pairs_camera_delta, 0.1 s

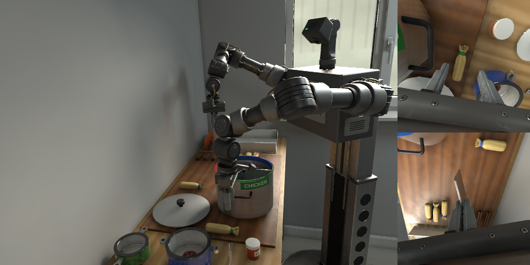R 81 -38 1407, 7 95 32, -100 8 -3, 2. L 113 252 998, 9 95 31, -31 32 -90, 56. Base. Camera 709, -9 -95 -31

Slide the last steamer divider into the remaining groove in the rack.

R: position x=+18 y=+1 z=-54 rotation rx=-0.5 ry=-2.2 rz=-1.2 grip=-2 | L: position x=-25 y=+23 z=+17 rotation rx=+0.0 ry=-0.1 rz=+0.3 | base forward=+0 left=+0 turn_left=+0.0
